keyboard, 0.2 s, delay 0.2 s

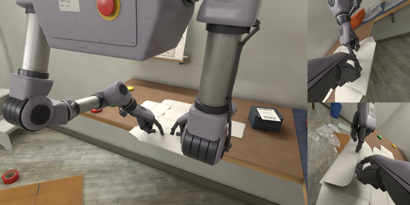R 146 511 742, 11 99 -9, -78 14 61, 0, tips 33 78 94, 27 112 120, 5 41 64, -11 37 59, -27 36 54. L -25 497 749, 2 100 1, -97 2 -24, 0, tips 32 -78 94, 27 -115 119, 5 -40 64, -11 -38 58, -27 -36 54. Base. Camera 1350, 1 42 91, 100 -2 0

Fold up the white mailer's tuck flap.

R> index 0 -3 1 L> a14 r28 s15 e2 l3 index 0 2 1
